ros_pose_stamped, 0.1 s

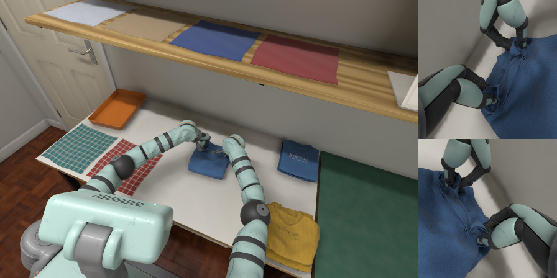R 747 -35 834, 0 0 -100, 93 36 0, 1, tips 14 30 105, 18 44 104, 4 44 106. L 742 73 832, 0 1 -100, -93 35 0, 0, tips 13 -33 105, 18 -43 106, 4 -42 105. Base. Camera 103 -170 1641, 64 22 -74, 38 -92 5
right_pose: {position: {x: 0.7465, y: -0.0348, z: 0.8337}, orientation: {x: 0.565, y: 0.825, z: 0.000, w: 0.002}}
right_gripper: {position: 0.0013}
right_thumb: {thumb_x: 0.0136, thumb_y: 0.0303, thumb_z: 0.1049}
right_index: {index_x: 0.0179, index_y: 0.0440, index_z: 0.1045}
right_middle: {middle_x: 0.0037, middle_y: 0.0443, middle_z: 0.1056}
left_pose: {position: {x: 0.7419, y: 0.0734, z: 0.8323}, orientation: {x: -0.568, y: 0.823, z: 0.001, w: 0.002}}
left_gripper: {position: 0.0000}
left_thumb: {thumb_x: 0.0129, thumb_y: -0.0327, thumb_z: 0.1049}
left_index: {index_x: 0.0180, index_y: -0.0427, index_z: 0.1056}
left_middle: {middle_x: 0.0041, middle_y: -0.0415, middle_z: 0.1048}
base: {forward: 0.0000, left: 0.0000, turn_left: 0.000}

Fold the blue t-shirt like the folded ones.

right_pose: {position: {x: 0.7458, y: -0.0347, z: 0.8337}, orientation: {x: 0.565, y: 0.825, z: 0.000, w: 0.003}}
right_gripper: {position: 0.0000}
right_thumb: {thumb_x: 0.0176, thumb_y: 0.0683, thumb_z: 0.0829}
right_index: {index_x: 0.0159, index_y: 0.0240, index_z: 0.0925}
right_middle: {middle_x: 0.0047, middle_y: 0.0313, middle_z: 0.0976}
left_pose: {position: {x: 0.7419, y: 0.0737, z: 0.8324}, orientation: {x: -0.568, y: 0.823, z: 0.001, w: 0.003}}
left_thumb: {thumb_x: 0.0179, thumb_y: -0.0697, thumb_z: 0.0819}
left_index: {index_x: 0.0150, index_y: -0.0177, index_z: 0.0906}
left_middle: {middle_x: 0.0041, middle_y: -0.0315, middle_z: 0.0978}
